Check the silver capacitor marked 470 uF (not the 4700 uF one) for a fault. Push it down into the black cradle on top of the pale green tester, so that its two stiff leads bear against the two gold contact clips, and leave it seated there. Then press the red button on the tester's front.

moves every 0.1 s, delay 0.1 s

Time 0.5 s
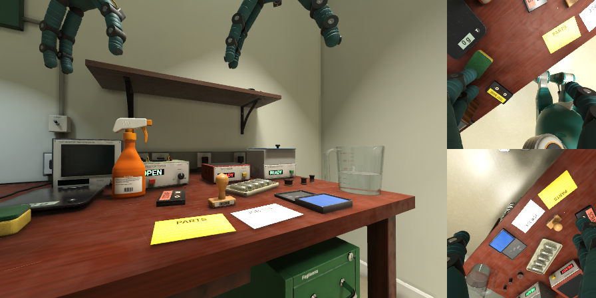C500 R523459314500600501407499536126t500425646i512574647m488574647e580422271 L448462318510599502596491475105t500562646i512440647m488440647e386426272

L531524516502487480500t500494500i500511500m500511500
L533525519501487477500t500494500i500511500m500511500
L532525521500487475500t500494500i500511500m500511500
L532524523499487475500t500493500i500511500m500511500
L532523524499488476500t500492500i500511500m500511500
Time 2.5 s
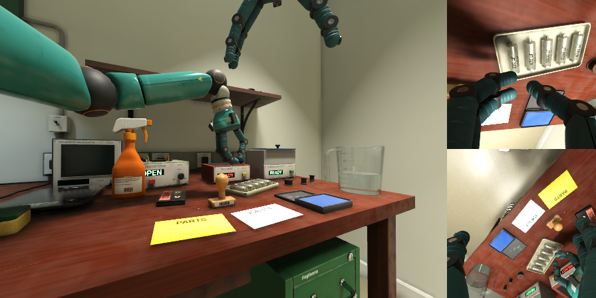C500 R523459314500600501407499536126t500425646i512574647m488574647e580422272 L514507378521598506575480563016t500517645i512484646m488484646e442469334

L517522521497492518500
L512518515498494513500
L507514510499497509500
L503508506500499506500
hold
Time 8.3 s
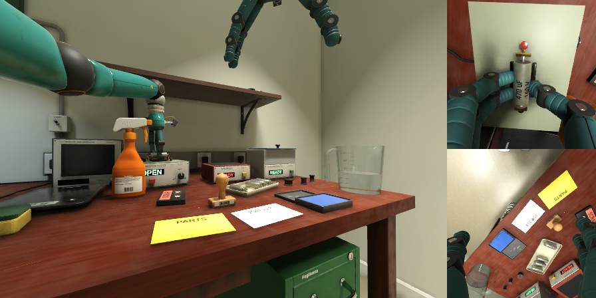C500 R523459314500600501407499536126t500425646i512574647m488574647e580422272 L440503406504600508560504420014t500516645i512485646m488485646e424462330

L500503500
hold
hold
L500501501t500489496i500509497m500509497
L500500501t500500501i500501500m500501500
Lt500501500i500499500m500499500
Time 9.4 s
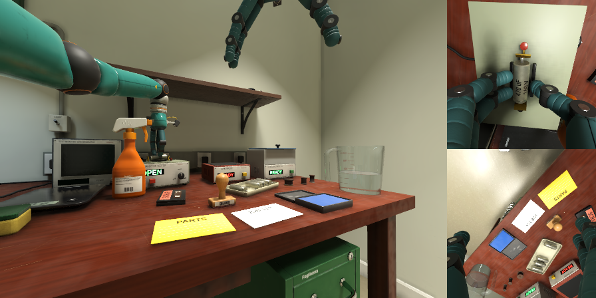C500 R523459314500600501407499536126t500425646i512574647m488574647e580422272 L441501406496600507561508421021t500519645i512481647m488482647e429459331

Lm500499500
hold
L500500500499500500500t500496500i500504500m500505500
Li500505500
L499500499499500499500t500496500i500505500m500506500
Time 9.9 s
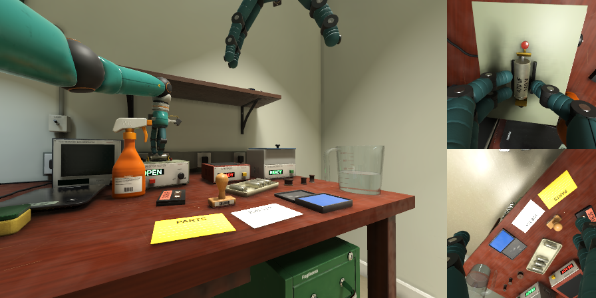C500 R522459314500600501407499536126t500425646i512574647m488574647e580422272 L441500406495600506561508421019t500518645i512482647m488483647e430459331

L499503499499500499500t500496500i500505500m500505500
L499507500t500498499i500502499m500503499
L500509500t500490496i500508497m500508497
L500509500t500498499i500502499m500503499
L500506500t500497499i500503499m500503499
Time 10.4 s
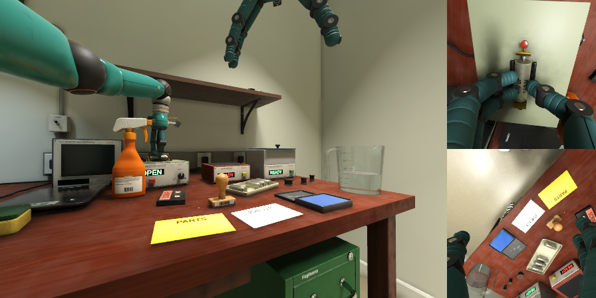C500 R523459314500600501407499536126t500425646i512574647m488574647e580422272 L440503406496600506561507421004t500511643i512489645m488490646e429461331

hold
Lt500499500
hold
L500503500
L500497500t500501501i500500501m500501500
L502491498t500503502i500498501m500498501
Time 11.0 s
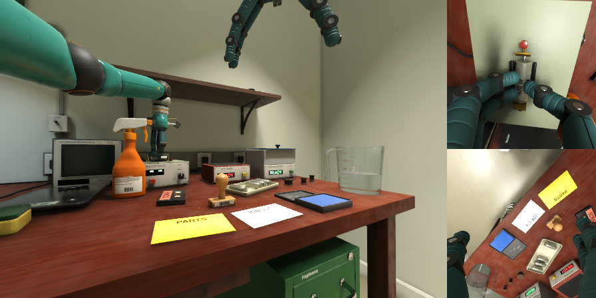C500 R523459314500600501407499536126t500425646i512574647m488574647e580422272 L440503406496600506561507421004t500511643i512490645m488490646e429460331

L508491492502501504500t500504502i500496501m500496501
L514494484504501507500t500504501i500496501
L519499477505501510500
L522503471506502512500
L524507466506502514500m500499500
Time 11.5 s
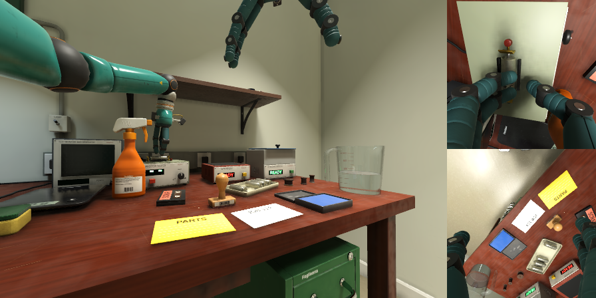C500 R522459314500600501407499536126t500425646i512574647m488574647e580422272 L447500398484598512558520421012t500515645i512486647m488486646e419460328

L524514463507502515500
L523523463508503516500
L515533468508503517500
L509539475508503517500e505508504
L500541486507503515500e507508504
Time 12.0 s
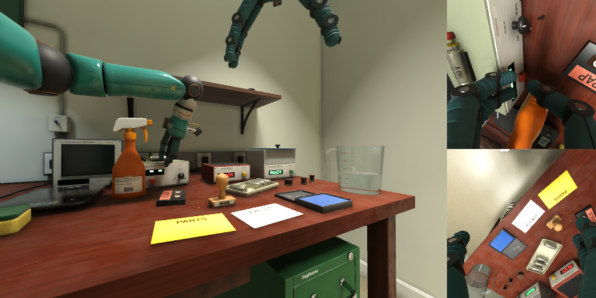C500 R523459314500600501407499536126t500425646i512574647m488574647e580422272 L456511380456585528544548424013t500516645i512486647m488486646e417464328

L493536495506502512500e505510503
L488528501503501507500
L487517507
L488508510500500500500
L490503511
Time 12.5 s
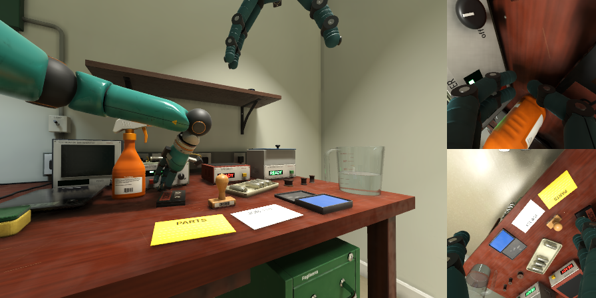C500 R523459314500600501407499536126t500425646i512574647m488574647e580422272 L451526380445576535534559427013t500515645i512486647m488486646e417468328

L494501507
hold
hold
L500499500t500501500i500499500m500495502
L506496494t500510500i500490500m500485502
L514490488t500513500i500486500m500478501
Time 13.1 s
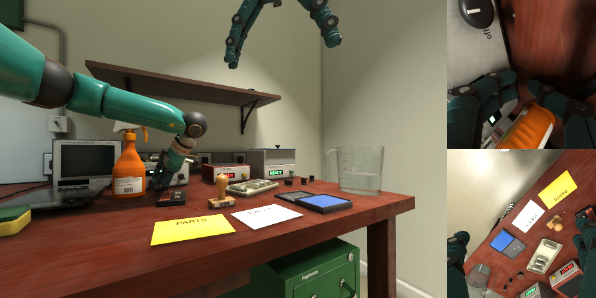C500 R523459314500600501407499536126t500425646i512574647m488574647e580422272 L450526382445576535535559427012t500516645i512485647m488488646e417468328

L523480484i500488500m500477500e513487504
Re500499499 L528470483m500491500e518475504
L529461487m500501500e522465502
L527459492t500501500e524463500
L522462496m500504500e523465498
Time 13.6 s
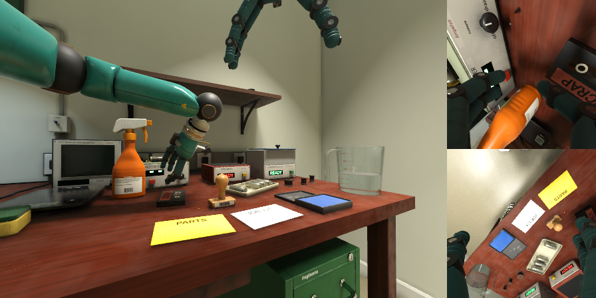C500 R523459314500600501407499536126t500425646i512574647m488574647e580422271 L463511374445576535534559427041t500528645i512472647m488469647e427454329

L517471498e519472497
L509483500e511482497
hold
hold
hold
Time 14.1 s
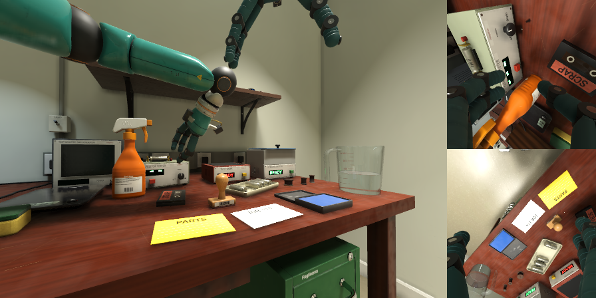C500 R523459314500600501407499536126t500425646i512574647m488574647e580421271 L469501374445576535534559427040t500529645i512472647m488472647e431446328

hold
hold
hold
L500500500
hold
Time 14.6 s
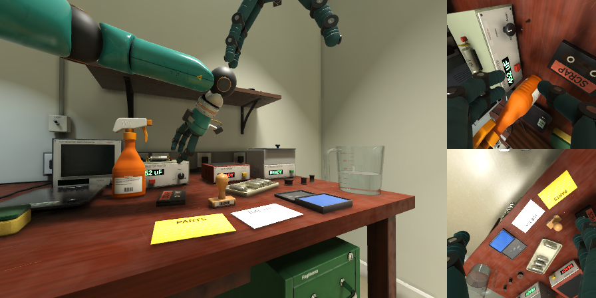C500 R523459314500600501407499536126t500425646i512574647m488574647e580421271 L469501374445576535534559427040t500529645i512472647m488472647e431446328

hold
hold
hold
hold
hold
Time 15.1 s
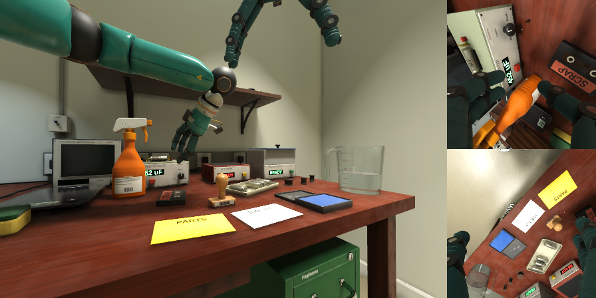C500 R523459314500600501407499536126t500425646i512574647m488574647e580421271 L469501374445576535534559427040t500529645i512472647m488472647e431446328

done
